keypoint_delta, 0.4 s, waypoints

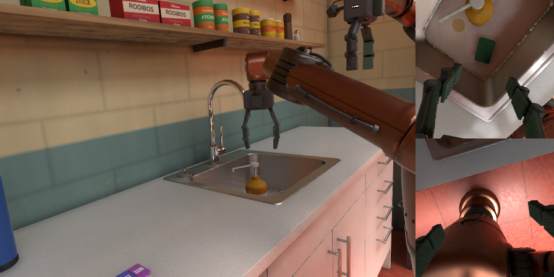R 408 -8 801, 0 100 0, 66 0 75, 138. L 167 209 993, 0 100 1, 94 0 -33, 82. Camera 1252, -1 18 98, 100 8 0

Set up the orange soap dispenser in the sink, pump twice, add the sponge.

done
